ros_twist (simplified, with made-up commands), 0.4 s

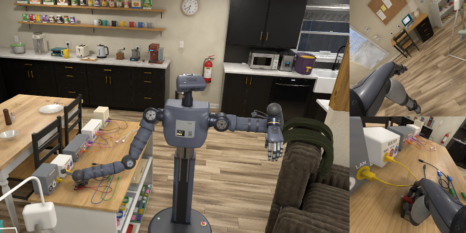R 291 -683 0, 0 -30 -95, -100 1 0, 9, tips 18 30 107, 18 64 108, 6 43 74, -10 40 66, -22 39 60. L 410 452 472, 0 0 -100, -100 0 0, 96, tips 15 12 123, 21 -106 124, 4 -106 125, -13 -107 122, -28 -104 102. Base. Camera 1641 80 1198, -90 -9 -42, -11 99 4

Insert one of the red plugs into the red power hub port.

right_twist: {linear: {x: 0.008, y: 0.038, z: -0.003}, angular: {x: 0.00, y: 0.00, z: 0.00}}
right_gripper: {position: 0.009}
right_thumb: {thumb_x: 0.000, thumb_y: 0.000, thumb_z: 0.000}
right_index: {index_x: 0.000, index_y: 0.000, index_z: 0.000}
right_middle: {middle_x: 0.000, middle_y: 0.000, middle_z: 0.000}
right_ring: {ring_x: 0.000, ring_y: 0.000, ring_z: 0.000}
right_little: {little_x: 0.000, little_y: 0.000, little_z: 0.000}
left_twist: {linear: {x: 0.000, y: 0.000, z: 0.000}, angular: {x: 0.00, y: 0.00, z: 0.00}}
left_gripper: {position: 0.096}
left_thumb: {thumb_x: 0.000, thumb_y: 0.000, thumb_z: 0.000}
left_index: {index_x: 0.000, index_y: 0.000, index_z: 0.000}
left_middle: {middle_x: 0.000, middle_y: 0.000, middle_z: 0.000}
left_ring: {ring_x: 0.000, ring_y: 0.000, ring_z: 0.000}
left_little: {little_x: 0.000, little_y: 0.000, little_z: 0.000}
cmd_vel: {linear: {x: 0.000, y: 0.000}, angular: {z: 0.000}}
